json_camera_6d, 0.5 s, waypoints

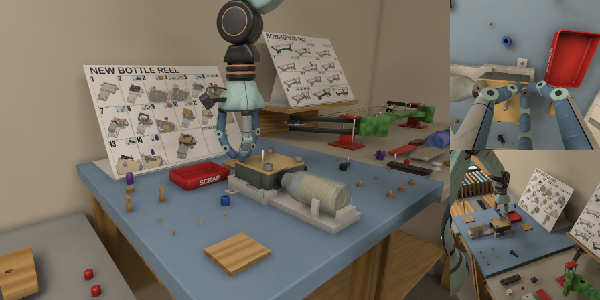R 33 5 604, 1 96 27, -22 -26 94, 13, tips 0 -14 147, 12 7 147, -13 8 147. Base. Camera 243, -1 -97 -26
{"arm": {"position": [0.033, 0.005, 0.604], "rotation": [-0.975, 0.072, -0.211, -0.222, -0.257, 0.941], "gripper": 0.013, "thumb": [0.000, -0.014, 0.147], "index": [0.012, 0.007, 0.147], "middle": [-0.013, 0.008, 0.147]}, "base": [0.000, 0.000, 0.000]}

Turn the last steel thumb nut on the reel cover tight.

{"arm": {"position": [0.034, 0.005, 0.603], "rotation": [-0.571, -0.208, 0.794, 0.821, -0.158, 0.549], "gripper": 0.000, "thumb": [0.000, -0.008, 0.145], "index": [0.005, 0.003, 0.144], "middle": [-0.007, 0.004, 0.144]}, "base": [0.000, 0.000, 0.000]}
